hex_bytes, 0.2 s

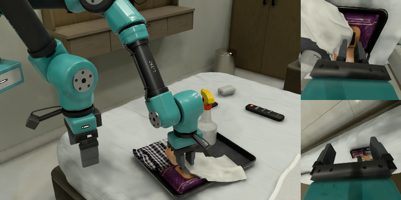R -169 435 633, 0 100 0, -47 0 88, 94. L 95 596 796, 2 100 2, -92 3 -40, 22. Camera 1170, -1 44 90, 100 2 0

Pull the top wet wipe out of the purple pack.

8008008008008008000007FF78A73D7DC80D838C53
